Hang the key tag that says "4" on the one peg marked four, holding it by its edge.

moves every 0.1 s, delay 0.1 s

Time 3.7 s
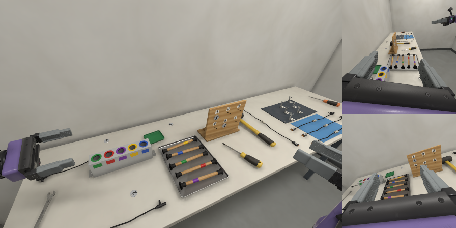C534 R590577319451507587586517548094e563509272 L428580324588507547544525414094e378545220 E477535

hold
B500500503
B500500510
B500500522
R499500500 L499500499 B500500533
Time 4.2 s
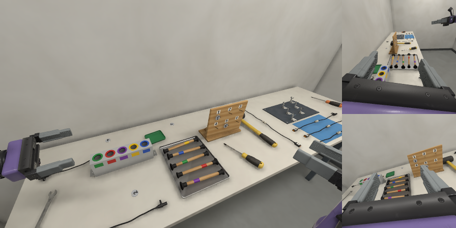C534 R590577319451507587586518548094e563509272 L427580324588507547544525414094e378545221 E477535

B500500544
L498500499 B500500553
R499499500 B500500562
R499500501 B500500570
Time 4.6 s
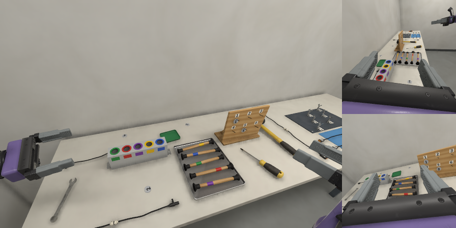C534 R590577319451507587586517548094e564509271 L427580324588507547544525414094e378545223 E477535

B500500576
R499500500 L499500499 B500500581
B500500584
B500500586
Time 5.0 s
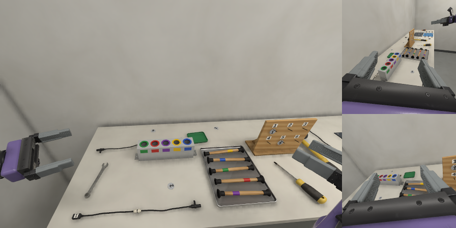C534 R590577319451507587586517548094e563509272 L427580324588507547544525414094e378545220 E477535

B500500587
R500500500 B500500586
B500500583
B500500579
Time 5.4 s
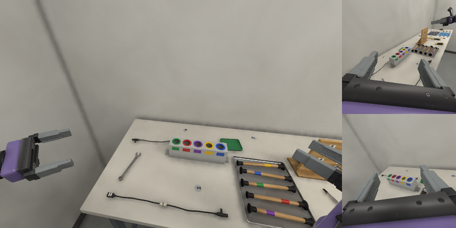C534 R590577319451507587586517548094e564509270 L427580324588507547544525414094e378545223 E477535

B500500574
B500500567
B500500558
B500500549
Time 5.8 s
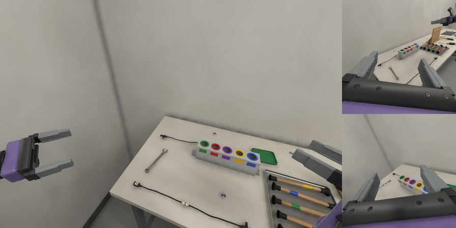C534 R590577319451507587586517548094e564509271 L427580324588507547544525414094e378545222 E477535

R501500499 L501500501 B500500539
B500500529
L502500501 B500500517
R502500499
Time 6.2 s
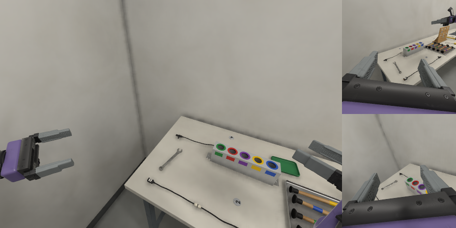C534 R590577319451507587586517547094e563509272 L427580324588507547544525414094e378545221 E477535

hold
hold
hold
L500500500
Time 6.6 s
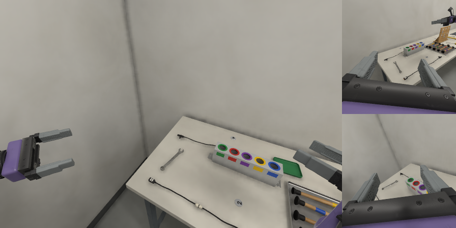C534 R590577319451507587586518548094e563509272 L427580324588507547544525414094e378545220 E477535

hold
hold
E496500
E478502
E448504
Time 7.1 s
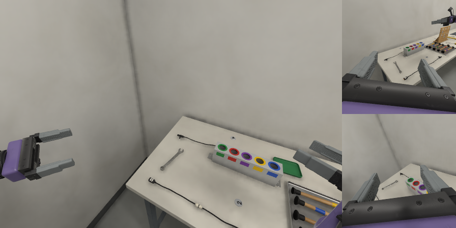C534 R590577319451507587586517548094e563509272 L427580324588507547544525414094e378545220 E477535

E412507
E381509
E361511
E356511
